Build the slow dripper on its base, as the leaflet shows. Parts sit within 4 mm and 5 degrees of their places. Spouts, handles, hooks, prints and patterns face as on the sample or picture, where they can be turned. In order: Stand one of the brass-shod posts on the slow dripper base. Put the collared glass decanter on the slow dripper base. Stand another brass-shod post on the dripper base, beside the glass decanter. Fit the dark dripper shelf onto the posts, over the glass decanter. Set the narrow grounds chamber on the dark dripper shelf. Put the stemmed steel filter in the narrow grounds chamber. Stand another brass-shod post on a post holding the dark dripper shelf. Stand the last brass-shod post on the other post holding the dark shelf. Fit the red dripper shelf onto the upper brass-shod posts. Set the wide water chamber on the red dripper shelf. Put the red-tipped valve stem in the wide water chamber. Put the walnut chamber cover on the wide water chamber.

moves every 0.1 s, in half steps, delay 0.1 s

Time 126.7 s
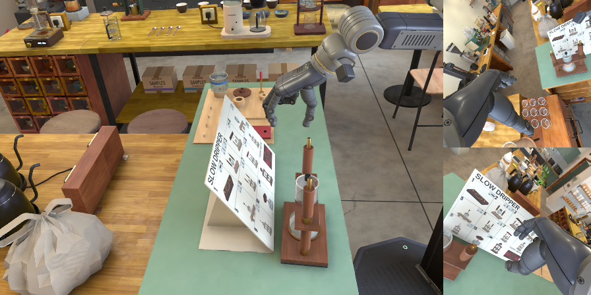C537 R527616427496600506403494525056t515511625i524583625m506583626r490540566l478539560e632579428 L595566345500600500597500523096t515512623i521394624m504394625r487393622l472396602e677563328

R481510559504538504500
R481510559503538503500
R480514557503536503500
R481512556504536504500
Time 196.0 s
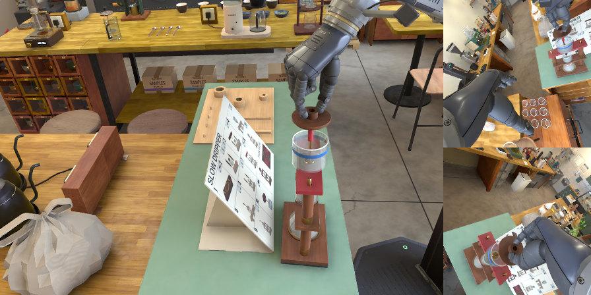C537 R531588389500600499409499459008t515530624i515561625m507545562r490543556l478541551e620569427 L595566345500600500597500523096t515512623i521394624m504394625r487393622l472396602e677562328

R503502503
hold
hold
hold
hold
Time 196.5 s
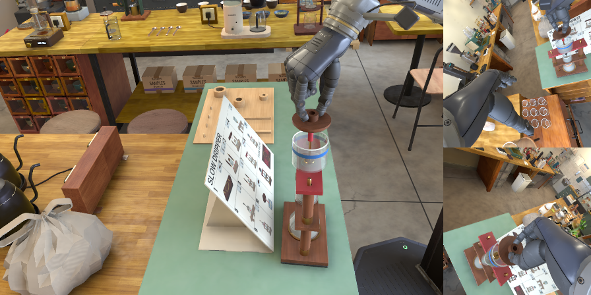C537 R532589388500600499409499459008t515530624i515561625m507545562r490543556l478541551e620569427 L595566345500600500597500523096t515512623i521394624m504394625r487393622l472396602e677562328

hold
R501498507
hold
R503498506
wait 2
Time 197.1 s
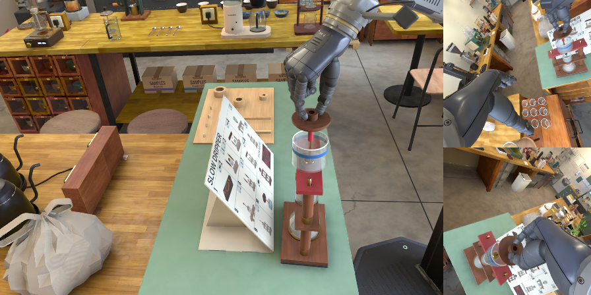C537 R532588389500600499409499459008t515530624i515561625m507545562r490543556l478541551e621569428 L595566345500600500597500523096t515512623i521394624m504394625r487393622l472396602e677562328

R501500501
R503504500t500512497
R504508502
R503512503
R503512503
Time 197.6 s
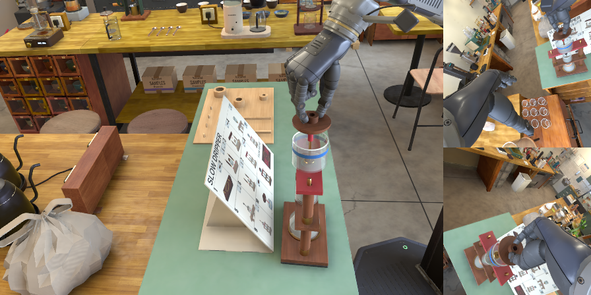C537 R532590389500600499409499459008t515530624i515561625m507545562r490543556l478541551e621570428 L595566345500600500597500523096t515512623i521394624m504394625r487393622l472396602e677562328

R503512503
R503510503
R501508504
hold
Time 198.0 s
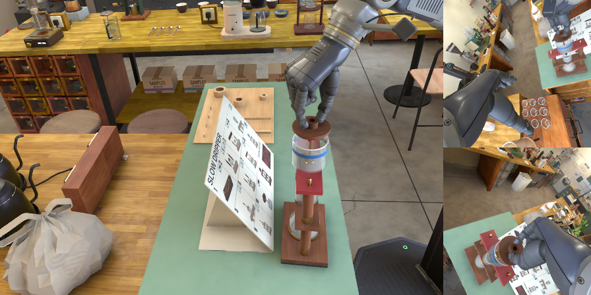C537 R532593389500600499409499459008t515530624i515561625m507545562r490543556l478541551e621572428 L595566345500600500597500523096t515512623i521394624m504394625r487393622l472396602e677562328

R503500503
hold
hold
R503508503
R503518503
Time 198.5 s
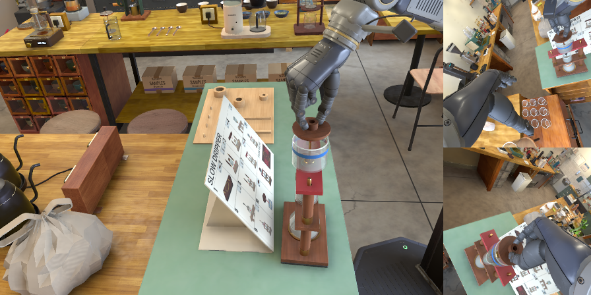C537 R532594389500600499409499459008t515530624i515561625m507545562r490543556l478541551e622573428 L595566345500600500597500523096t515512623i521394624m504394625r487393622l472396602e677562328

R503522503
R501520504
R501514504
R503510503
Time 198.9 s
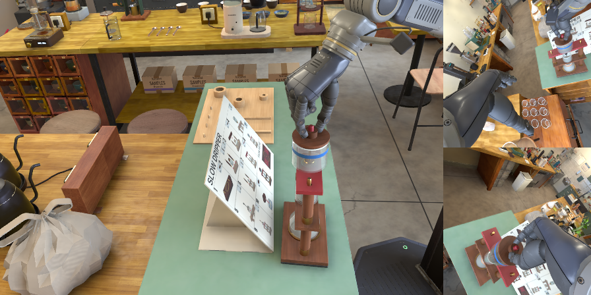C537 R532598389500600499409499459008t515530624i515561625m507545562r490543556l478541551e622576428 L595566345500600500597500523096t515512623i521394624m504394625r487393622l472396602e677562328

hold
R503502503
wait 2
Rt500506499i501494499
R501500501501500501500t500501500i500499500
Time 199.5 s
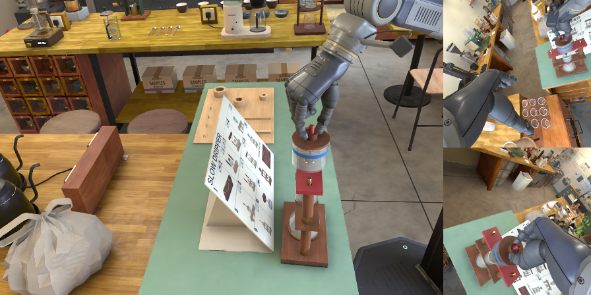C537 R532599389500600499409499459008t515530624i515562626m507545562r490543556l478541551e622576428 L595566345500600500597500523096t515512623i521394624m504394625r487393622l472396602e677562328

Rt500498500i500501500e501494499
Rt500497500i500502500
Rt500496500i500504500
Rt500493500i499508500m500500502r500499502l500499501
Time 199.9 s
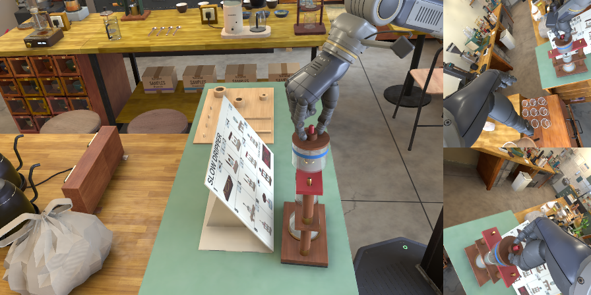C537 R532599388499600500409499459012t515527624i515564626m507545562r490543556l478541551e623575428 L595566345500600500597500523096t515512623i521394624m504394625r487393622l472396602e677562328

R501500504t501493500i500509499m500497504r500497503l500499504
Rt501493500i500507499m500498508r500498506l500499503
Ri500504499m500499507r500499504l501499505
Ri500500501m499501506l501499504
